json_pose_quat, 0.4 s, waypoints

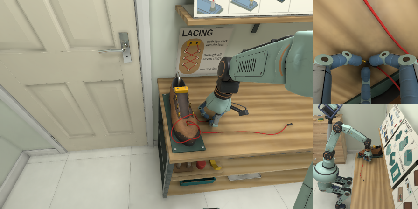R 445 -61 823, 0 0 -100, -26 96 0, 17, tips 0 -16 132, 14 8 133, -15 9 133. Base. Head -5 46. Camera 92 203 1305, 70 -6 -72, -8 -100 0
{"arm": {"position": [0.445, -0.061, 0.823], "rotation": [0.000, -0.133, 0.991, 0.002], "gripper": 0.017, "thumb": [0.000, -0.016, 0.132], "index": [0.014, 0.008, 0.133], "middle": [-0.015, 0.009, 0.133]}, "base": [0.000, 0.000, 0.000], "head": [-0.082, 0.799]}

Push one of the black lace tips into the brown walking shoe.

{"arm": {"position": [0.445, -0.061, 0.821], "thumb": [0.000, -0.016, 0.133], "middle": [-0.014, 0.008, 0.133]}, "base": [0.001, 0.000, 0.000], "head": [-0.085, 0.799]}
